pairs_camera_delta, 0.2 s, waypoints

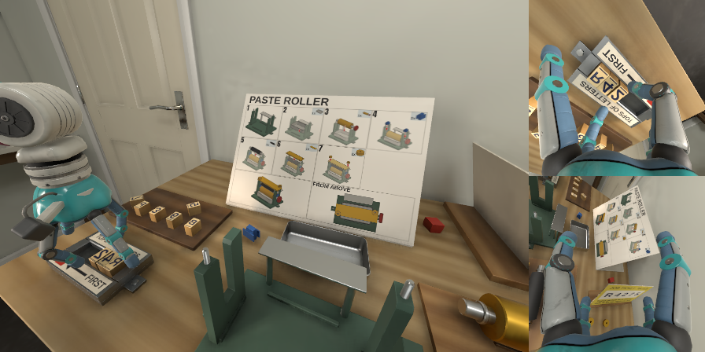R 357 -75 120, -53 12 84, 81 -21 55, 126, tips 0 -73 123, 72 0 123, 0 72 123, -72 0 123. L -276 118 326, 0 90 43, -40 39 -83, 43, tips 0 29 123, 88 0 115, 0 -28 123, -86 0 116. Camera 295, 0 -90 -44

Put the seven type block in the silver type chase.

R: position x=+0 y=+0 z=+0 | L: position x=-4 y=-18 z=+9 rotation rx=+0.0 ry=-9.6 rz=-4.6 grip=+1 thumb thumb_x=+0 thumb_y=+0 thumb_z=+0 index index_x=+8 index_y=+0 index_z=-6 middle middle_x=+0 middle_y=-1 middle_z=+0 ring ring_x=-8 ring_y=+0 ring_z=-6
